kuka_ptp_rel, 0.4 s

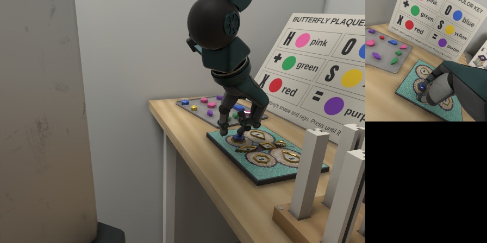R joints 30 91 116 -60 27, 352 -136 39, 13 24 -96, 62 -78 -12, 13, tips 15 25 125, 16 62 123, 7 43 74. Torso joints 940. Base. Camera -175 -226 262, 87 33 -37, 37 -93 3

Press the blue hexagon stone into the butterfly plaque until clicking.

PTP_REL {A1 -0.23, A2 -2.54, A3 2.82, A4 -0.26, A5 -0.77}
GRIP(18.1)
SET_index({index_x -0.6, index_y 5.7, index_z 1.2})
